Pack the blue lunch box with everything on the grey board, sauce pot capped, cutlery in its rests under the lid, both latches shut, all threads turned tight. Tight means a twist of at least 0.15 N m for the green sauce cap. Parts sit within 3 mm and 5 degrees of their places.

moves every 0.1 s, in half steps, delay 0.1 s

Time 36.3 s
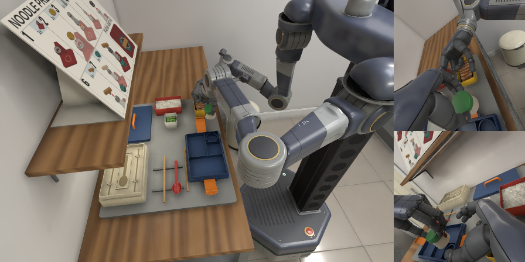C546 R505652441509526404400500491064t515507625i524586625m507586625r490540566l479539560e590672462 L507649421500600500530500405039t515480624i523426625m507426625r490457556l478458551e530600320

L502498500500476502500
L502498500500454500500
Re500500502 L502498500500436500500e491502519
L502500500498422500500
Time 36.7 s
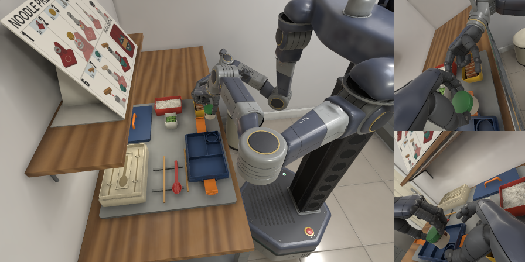C546 R505652441509526404400500491064t515507625i524586625m507586625r490540566l479539560e590672462 L507649421500600500552500415039t515480624i523426625m507426625r490457556l478458551e529597320

L502500500500414500500
L502498500500412500500
L504498501500410500500e475488583
L502498500500410500500e478482590
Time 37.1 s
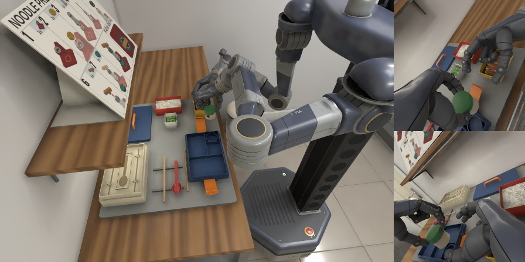C546 R505652441509526404400500491064t515507625i524586625m507586625r490540566l479539560e590672462 L507649421501600500593499463039t515480624i523426625m507426625r490457556l478458551e525597331

L502498500500410500500e483484593
L502498498498412500500e489494591
L504500499498424500500e496484576
L504500499498440500500e501472559
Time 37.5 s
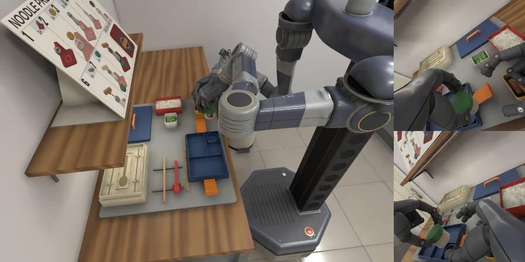C546 R505652441509526404400500491064t515507625i524586625m507586625r490540566l479539560e590671461 L507649422500600500596500529039t515480624i523426625m507426625r490457556l478458551e521595350

L502498498498464500500e503474535
hold
hold
hold
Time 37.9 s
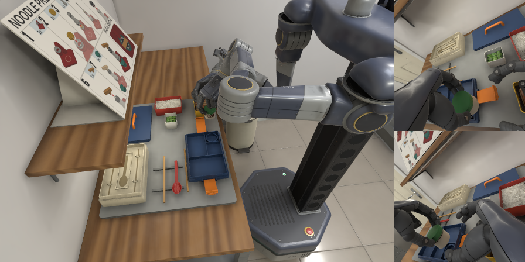C546 R505652441509526404400500491064t515507625i524586625m507586625r490540566l479539560e590672462 L507649422500600499587500549039t515480624i523426625m507426625r490457556l478458551e522590358

hold
R503504478
R507510455t500508500i500496500m500496500r500500499l500500499
R508512438500498500500t500503500i500497500m500497500r499500500l501500500
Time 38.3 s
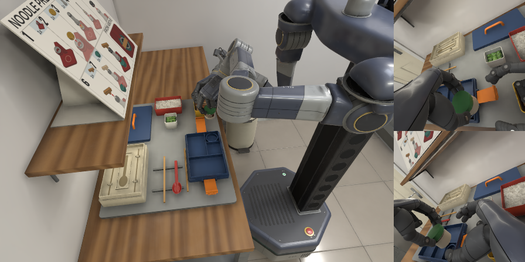C546 R505653438509526404400500491064t515507625i524586625m507586625r490540566l479539560e590672460 L507649422501600499587500549039t515480624i523426625m507426625r490457556l478458551e522590358

R508514435t500510499i499494500m500495499r500500499l500500499
R509514443t500499500i500499500m500499500r500500501l500500501
R507510455t500498500i500501500
R504506474500500500500
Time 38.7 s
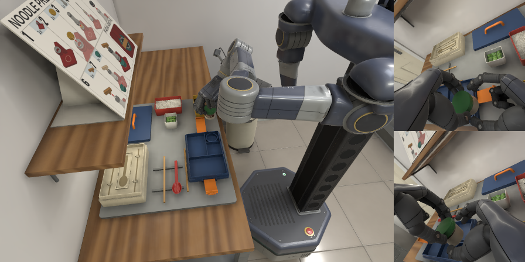C546 R506656425510526404401500490053t515514624i524582625m507582625r490540566l479539560e592671446 L507649421501600499587500549039t515480624i523426625m507426625r490457556l478458551e522590358

Ri500501500m500501500
hold
R502498498t500504500i500496500m500496500l500500499
Rt500512500i500488500m500488500r500500499
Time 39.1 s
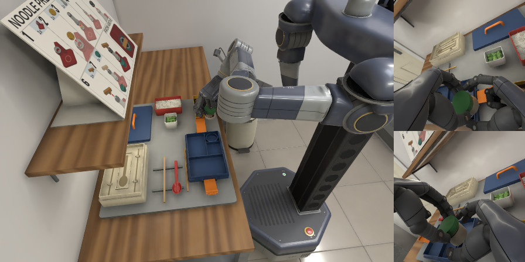C546 R506657423510526404401500490058t515511625i524583625m507583625r490540567l479539560e593670443 L507649422501600499587500549039t515480624i523426625m507426625r490457556l478458551e522590358

Ri500488500m500488500
Rt500511500i500488500m500488500
Rt500499500i500498500m499500500
Rt500510498i499496499m500496498r500500499
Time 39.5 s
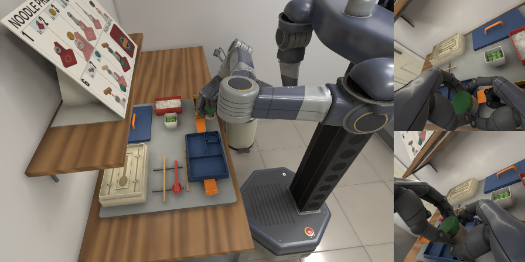C546 R506657423510526404401500490038t515519625i524572626m507572626r490540566l478539559e593670443 L507649421501600499587500549039t515480624i523426625m507426625r490457556l478458551e522590358

Rt501522494i499491497m499491496r500500497l501501497
Rt503531490i498486496m500486495
Rt503528491r500500497 Lt502480496i500509499m499510497
Rt503529491i498484496m500485495r500500497l501500498
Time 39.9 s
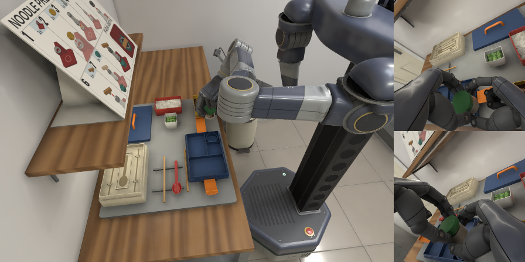C546 R506657423510526404401500490035t515522624i523572625m506572625r490540563l479540557e593670443 L507649422501600499587500549039t515480624i523426625m507426625r490457556l478458551e522590358

Rl500500498
Rm499485495r500500497l500500498
hold
Rr500501497l500501498 L502498498500504500500
L502498500500526500500e503468480
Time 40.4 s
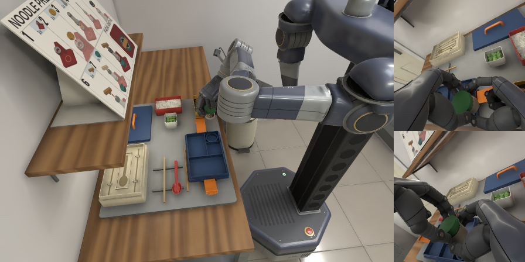C546 R506657423510526404401500490034t515522624i523571625m506571625r490540560l479540554e593670443 L507649422501600499587500549039t515480624i524426625m506426625r490457556l478458551e522590358

L502498500502554500500
Rr500501498l500501498 L503500496502580500500
L503500496500598500500
L502498498500606500500e517508391
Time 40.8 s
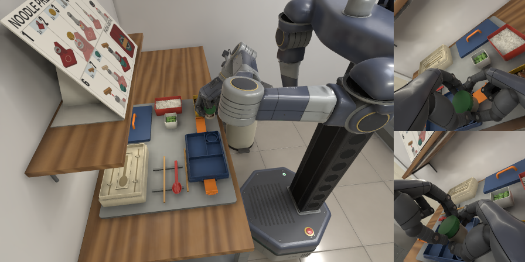C546 R506657423510526404401500490034t515522624i523571625m506571625r490541558l478541552e593670443 L507649422501600500599500513039t516480624i524426625m506426625r490457556l478458551e522586348

Rr499501499 L502498498500606500500e525508395
L502498500502596500500
L504500501502584498500e523520435
L502500500502578498500
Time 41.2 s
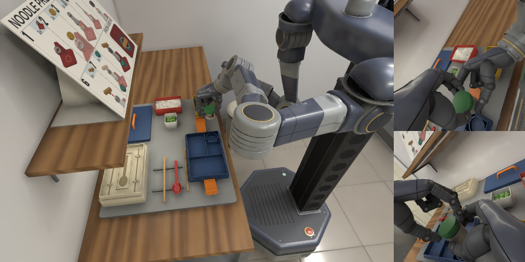C546 R506657423510526404401500490034t515522624i523571625m506571625r490542556l478542551e593670443 L507649421500600499580499440039t516480624i524426625m506426625r490457556l478458551e527588327

L502498500502576500500
L502498500500574500500
L502500500500576500500t500481496e498546500
L502500500502580500500e491536517
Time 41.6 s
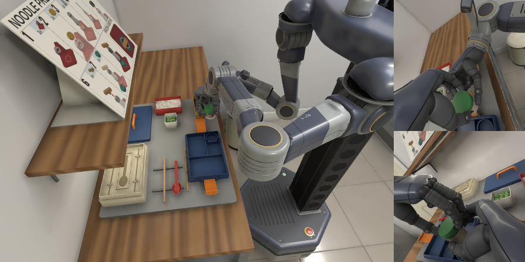C546 R506656423510526404401500490034t515522624i523571625m506571625r490542556l478542551e593670443 L507649421500600499534499406039t516480624i524426625m506426625r490457556l478458551e529594321

Re501502506 L502498500502584502500
L502498500500592502500
Rt501529491m500486496r500501500 L504500501500602500500
L504500501500606500500e473512593
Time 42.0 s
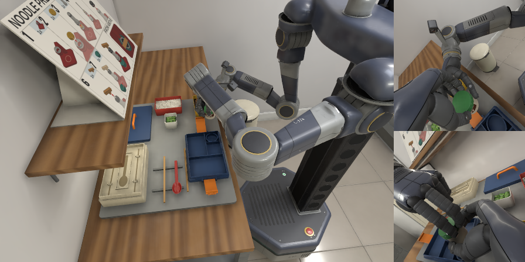C546 R506656423510526404401500490034t515522624i523571625m506571625r490542556l478542551e593670443 L506649421500600500472500404039t516480624i524426625m506426625r490457556l478458551e527602327

L502498500500606502500
L502498500500594502500t499481495
Rt501525493i499488497m499488496 L504498501500576500500e491482584
Rt500511498i500495499m500495499 L504496499498546502500
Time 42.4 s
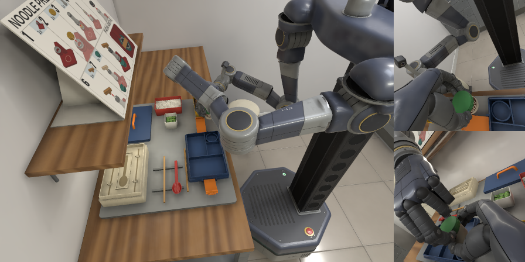C546 R506656423510526404401500490034t515522624i523571625m507571625r490543556l478542551e593670443 L507649422500600501413501450039t516480624i524426625m506426625r490457556l478458551e522604348

Rt500499500i500501500m500501500 L502496498
Rt500498500i500502500m500502500
Rt500498500i500503500m500503500 L500498498500498500500
Rt500497500i500504500m500504500
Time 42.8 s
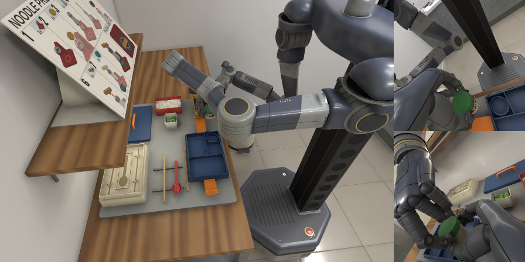C546 R506656423510526404401500490039t515519625i524573625m507573625r490543556l478542551e593670443 L507649422500600500405500469039t515480624i524427625m506426625r490457556l478458551e521602354

Rt500493500i500508500m500508500r500498503l501498502 L502498500500496502500
Ri500506500m500506500r500497504l501497503 L502498498500478502500
Rt500497500r500498506l500498505 L502498498500454500500
Rl500499504 L503500496500428500500e508512426
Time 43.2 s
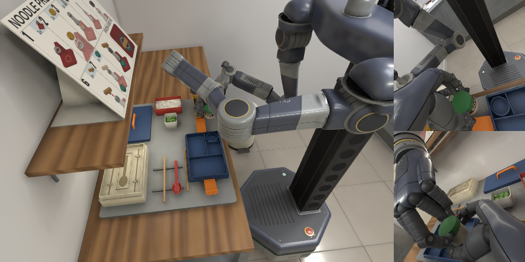C546 R506657423510526404401500490051t515513625i524579625m507580625r490541558l479540553e593670444 L507649422500600500408500462039t514480624i524427625m506426625r490457556l478458551e522602352

Rr500500503 L503500496500406500500
Rr500500502l501500502 L502498498500396500500e524500399
Rr500500502l501500502 L502498500502394500500
Rr500500502 L502498500502402502500e526468425
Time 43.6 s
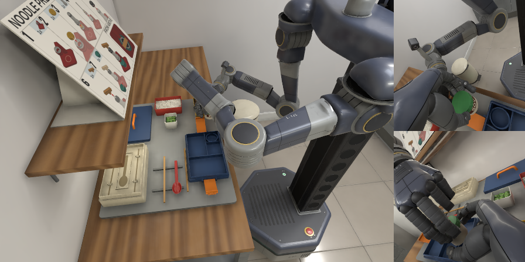C546 R506657423510526404401500490052t515513625i524580625m507580625r490540563l478539557e593670443 L507649421500600499450499413039t514480624i524427625m506426625r490457556l478458551e525604333

Rr500500502l500500502 L502498500500412500500t502481496e520438449
Rr500500502 L504498501500418500500
L504498501502424500500
L502498500502428500500
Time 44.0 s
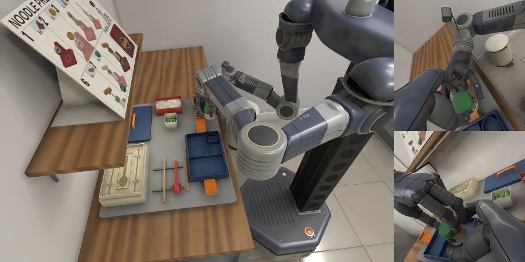C546 R506657423510526404401500490052t515513625i524580625m507580625r490540565l478539559e593670443 L507649421499600499517499402039t514480624i524427625m506426625r490457556l478458551e529592321

L502500500500430498500e497464518
L504498501500428498500
L502498500500424500500
L500498502500418502500
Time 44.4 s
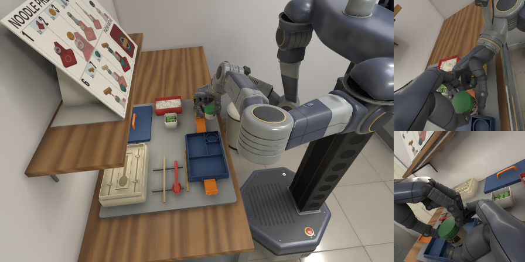C546 R506656423510526404401500490052t515513625i524580625m507580625r490540566l478539560e593670443 L507649421500600499565499424039t514480624i524427625m506426625r490457556l478458551e529583324

L500498502500406500500e477486581
L500498500500396500500
L500498500500392500500e481502606
Rt500507500i500493500m500493500 L502500500500398500500t503480496i498509498
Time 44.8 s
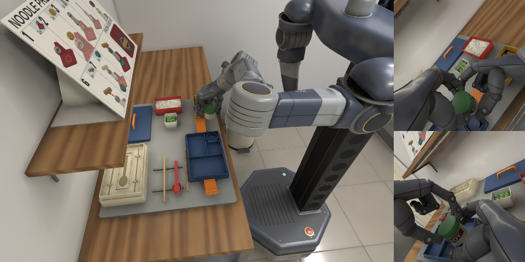C546 R506657423510526404401500490052t515513625i524580625m507580625r490540566l478539560e593670443 L507649421500600500599500484039t514480624i524427625m506426625r490457556l478458551e525580341

Rt500512500i500488500m500488500 L504500501498416500500e495510584
Rt500512500i500488500m500488500 L504500499498440500500
Rt500504500i500496500m500496500 L502498498498470500500
Rt501509498i499498499m499497498r500500499l501500499
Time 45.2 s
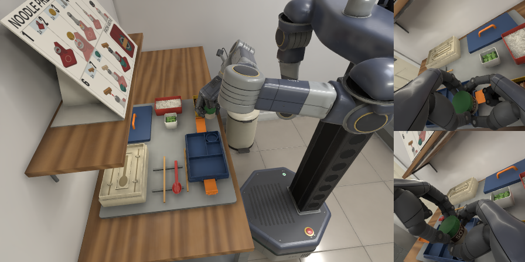C546 R506657423510526404401500490038t515520625i524573626m507573626r490540566l478539560e593670444 L507649422500600500589500545039t515480624i524427625m506426625r490457556l478458551e523582358

Rt502521494i499493498m499492496r500500497l501500497
Rt503529491i498487497m499487495
Rt503527492r500500497 L502500498500502500500
Rt503528491i498484496m500484494r500500497l501501497 L504500499500512500500
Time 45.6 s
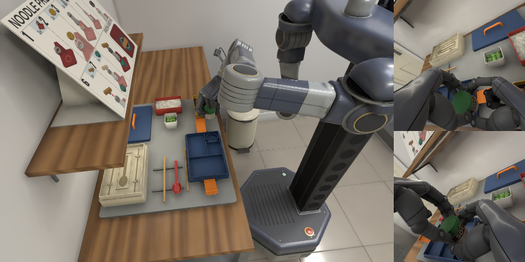C546 R507656423510526404401500490035t515523624i524573625m506573625r490540564l479539557e593670444 L506649422500600500588500548039t516480624i524426625m506426625r490457556l478458551e523582359

Ri499484496 L504498499500536500500
Rm500484495r500500497 L502498498500562500500t500481496e503484444
Rr500501497l500500498 L503500496500586500500
L503500496500600500500e513492395
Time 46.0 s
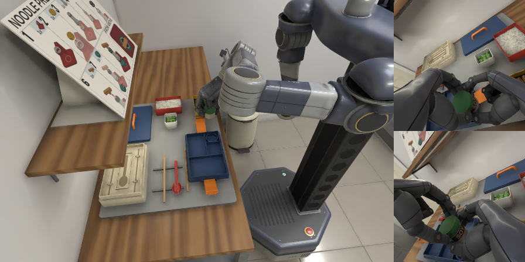C546 R506657423510526404401500490034t515523624i524571625m507572625r490540561l479540555e593670443 L507649422500600499597500523039t517480624i523426625m506426625r490457556l478458551e523581353

Rm499485495r500501497l500500498 L502500498500606498500t498481496
L502498498500602500500e524510401
L502498498502588500500e526496427
Rr500501499l500501499 L504500501502578498500
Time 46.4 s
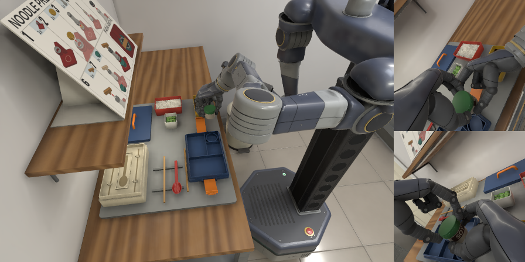C546 R506657423510526404401500490034t515522624i524571625m507571625r490541557l479540552e593670443 L507649421500600498586499449039t516480624i523426625m506426625r490457556l478458551e527581331

L502500500500574498500
L500498500502570500500e507536467
Rt502529491r499501499l500501499 L500498500502568500500
L502500500500570498500e495552495
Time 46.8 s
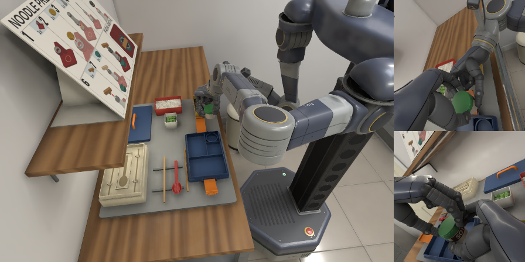C546 R506656423510526404401500490034t516522624i524571625m507571625r490542557l478541551e593670443 L507649421499600499545499411039t515480624i523426625m506426625r490457556l478458551e530584322

L502500500500576498500
L502498500500582500500
L502498500500590500500e478550551
L502500500500600500500
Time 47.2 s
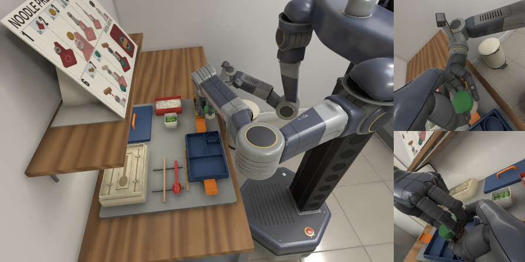C546 R506656423510526404401500490034t516522624i524571625m507571625r490543556l478542551e593670443 L507649421500600500490500401039t515480624i523426625m506426625r490457556l478458551e528597324

L502500500500606502500e474514589
L502498500500606502500
L502498500500594500500
L504498499500576500500t497480496m501508498e491492584
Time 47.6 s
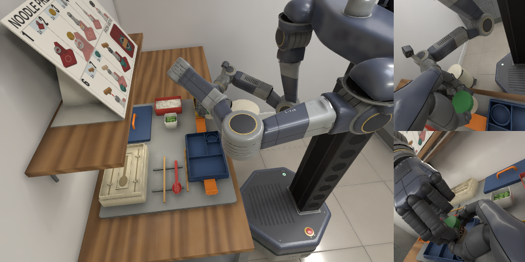C546 R506656423510526404400500490034t516522624i524571625m507571625r490543556l478542551e593670443 L506649422499600500423500436039t517481624i523426625m505426625r490457556l478458551e522601342

Ri498487497m499487496 L505498497500548500500
L503498496500520502500t493480495
L503500496498506502500
L502498498
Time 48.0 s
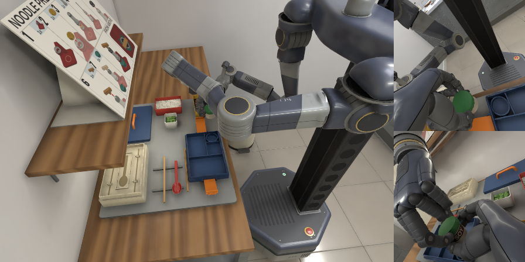C546 R506656423509526404400500491034t516521625i523570625m506570624r490543556l478542551e593670442 L507649422500600501405500468039t519481625i523426625m505427625r490457556l478458551e521601353

Rt500531490m500488497 L502498498500502500500
Lt492480495i500510498
Rt500528491i499489497m500490497
Rt500513497i500495499m500495499 L502480498
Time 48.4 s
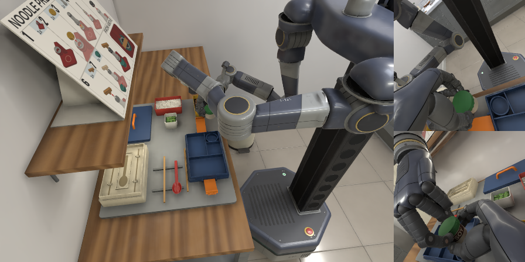C546 R506656423509526404400500491034t516521625i523570625m506570624r490543556l478542551e593670442 L507649422500600501405500468039t518481625i523426625m505427625r490457556l478458551e521601354

R502498500t500499500i500501500m499500500 L502454498500498502500e498474500
R502500500t499498500i500502500m499502500 L505442497500488500500e500468488
R504496499t499497500i500502500m500503500 L503452492500474500500t505487497i499508499m500507498
Rt500497500i500503500m500504500 L501472492500466500500i500505500m500506499
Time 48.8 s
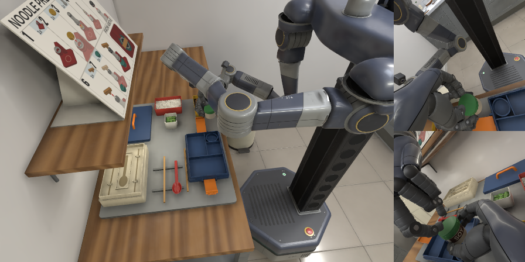C546 R506656423509526404400500490039t516518625i523572625m506571625r490543556l478542551e593670443 L507641421500600500407500464014t511463620i523435624m506434623r490457556l478458551e521596352

R502496498t500491499i500510500m500510500r500498502l500499501 L501488492500468500500t504512504i501494502m500496502r500503510l501503509
Rt499491499i500512500m500510500r500498506l501498505 L503498494500482500500t500516505i501494502m500495503
Rr500500505l500499504 Lt499514504
Rt499498500i500502500r500499504l501499506 L502500500r500500502l500500502
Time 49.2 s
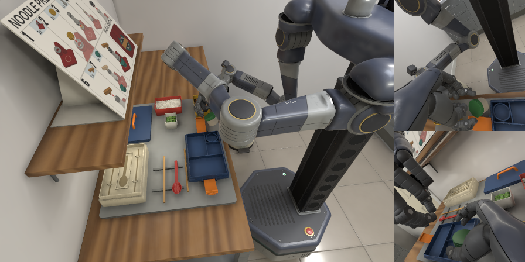C546 R506656423510526404401500490055t516511624i524581625m506580625r490541558l478540552e593670444 L507638420500600500416500446020t515468623i524433625m506433624r490460563l479461557e522596345

Rt500501501m500501501r500500502 Lr500500501
Rr500500502l501499504
Rt500502500r500500502l500500502
Rr500500502
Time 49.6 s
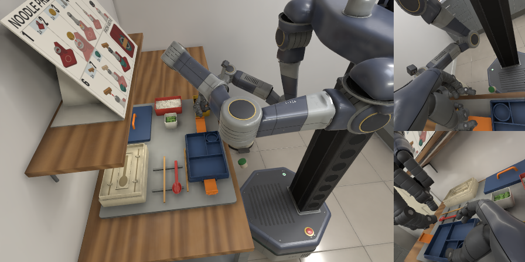C546 R506656423510526404401500490059t515509625i524583625m506584625r490541563l479539558e593670444 L507638420500600500416500446028t515474624i524432625m506432625r490460566l478461559e522596345

Rr500500502l500500501
Rr500500502
hold
hold
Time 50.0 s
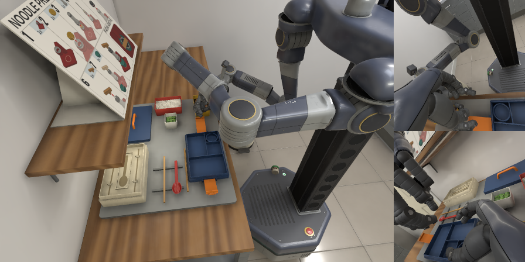C546 R506656423510526404401500490058t515511624i524583625m506584626r490541565l478539560e593670444 L507638420500600500416500446028t515474624i524432625m506432625r490460566l478461559e522596345

hold
hold
hold
hold
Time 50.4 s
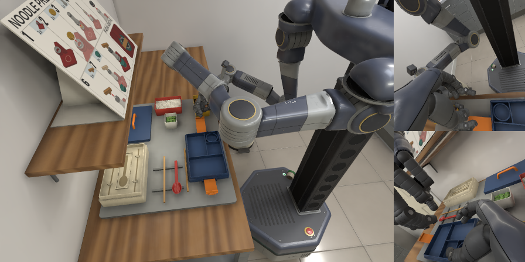C546 R506656423510526404401500490058t515511624i524583625m506584626r490541566l478539560e593670444 L507638420500600500416500446028t515474624i524432625m506432625r490460566l478461559e522596345

hold
hold
hold
hold
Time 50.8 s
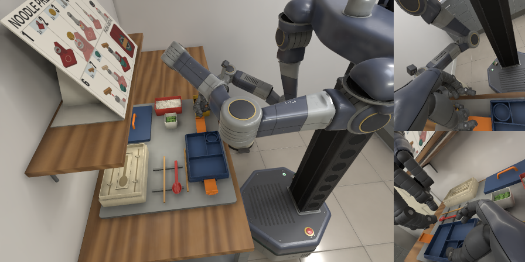C546 R506656423510526404401500490058t515511624i524583625m506584626r490541566l478539560e593670444 L507638420500600500416500446028t515474624i524432625m506432625r490460566l478461559e522596345

hold
hold
hold
hold
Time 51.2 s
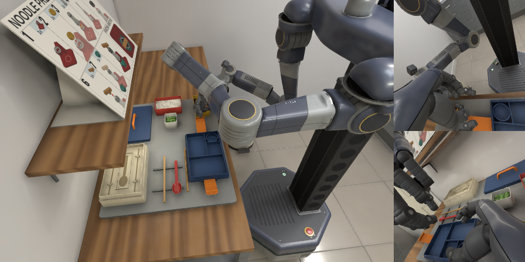C546 R506656423510526404401500490058t515511624i524583625m506584626r490541566l478539560e593670444 L507638420500600500416500446028t515474624i524432625m506432625r490460566l478461559e522596345

hold
hold
hold
R500502514504506499500 L504474486500490500500
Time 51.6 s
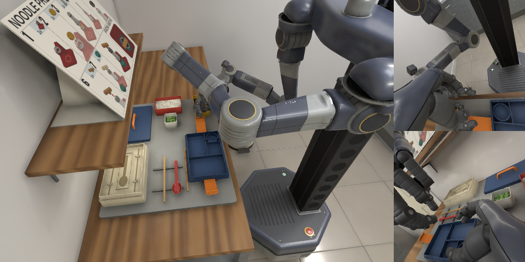C546 R506656423510526404401500490058t515511624i524583625m506584626r490541566l478539560e593670444 L507638420500600500416500446028t515474624i524432625m506432625r490460566l478461559e522596345

R497504534509512497500 L506452473498480500500t500504500i500496500m500496500
R492506562513518496500 L510444463496474497500t500506500i500494500m500494500
R486508585517526495500 L510446461495468495500t500503500i500497500m500497500e514470450
R485504597519530493500 L510458465493466493500t500508500i500492500m500492500
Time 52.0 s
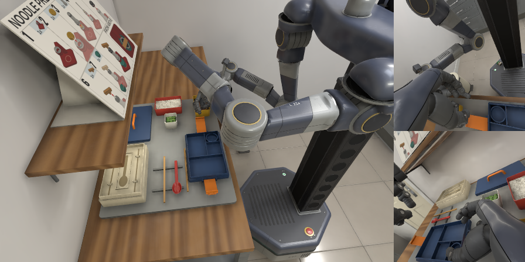C546 R505657431502531405400502498058t515511624i524583625m506584626r490541566l478539560e592671445 L508630415501600499424500436034t515477624i524429625m506429625r490460566l478461559e523593338

R488500601519530493500 L511472471491466491500t501503500i500497500m500497500
R492494600517530495500 L512478474492468489500t501511500i500489500m500489500
R496488601515532494500 L510480473492468487500t500503500i500498500m500498500
R500484599515532492500 L511482471492468487500t500510500i500491500m500491500e516486466
